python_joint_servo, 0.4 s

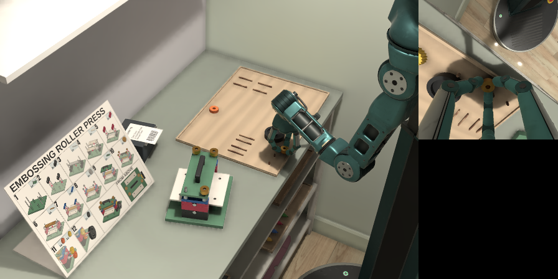R joints 68 8 104 -37 -93 -121, 155 -361 30, 0 0 -100, 71 70 0, 21, tips 0 -19 152, 16 9 152, -16 9 152. Torso joints 695. Base. Camera 963 876 1303, -30 -70 -65, -92 39 1
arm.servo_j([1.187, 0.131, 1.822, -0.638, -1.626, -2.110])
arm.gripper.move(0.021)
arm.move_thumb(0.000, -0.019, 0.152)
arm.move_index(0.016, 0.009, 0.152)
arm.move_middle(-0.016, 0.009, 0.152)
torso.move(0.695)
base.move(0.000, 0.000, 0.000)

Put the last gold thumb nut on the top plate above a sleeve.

arm.servo_j([1.187, 0.150, 1.887, -0.642, -1.693, -2.160])
arm.gripper.move(0.006)
arm.move_thumb(0.000, -0.015, 0.150)
arm.move_index(0.009, 0.005, 0.148)
arm.move_middle(-0.010, 0.006, 0.149)
